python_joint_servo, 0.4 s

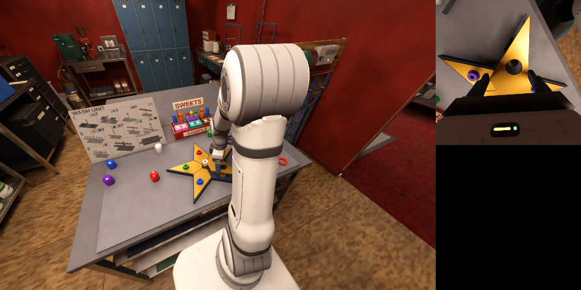R joints 16 9 130 0 41 111, 416 -100 973, 0 0 -100, -81 59 0, 86. Torso joints 492. Base. Camera -2 114 1529, 66 -32 -68, -44 -90 0
arm.servo_j([0.273, 0.155, 2.275, -0.006, 0.711, 1.931])
arm.gripper.move(0.086)
torso.move(0.492)
base.move(0.000, 0.000, 0.000)

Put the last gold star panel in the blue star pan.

arm.servo_j([0.275, 0.161, 2.282, 0.001, 0.695, 1.926])
arm.gripper.move(0.075)
